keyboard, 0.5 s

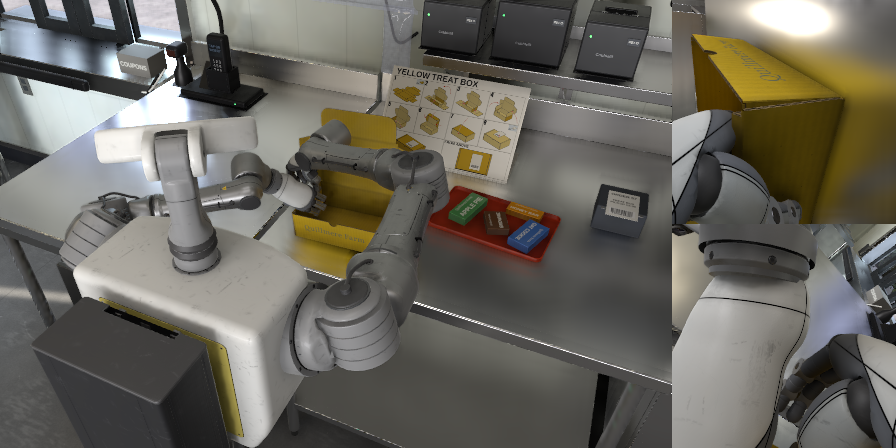R -92 898 1284, 13 98 17, -82 1 57, 39, tips 14 22 134, 25 77 136, 6 78 135, -11 78 131. L -85 935 1268, 27 66 70, -87 -14 47, 6, tips 18 -48 132, 25 -72 135, 7 -69 135, -11 -65 131. Base. Camera 973, -1 62 78, 100 1 0

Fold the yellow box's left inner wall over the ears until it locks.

R> d2 r20 x17 thumb 0 1 0 L> x6 thumb 0 0 1 ring 0 -1 0
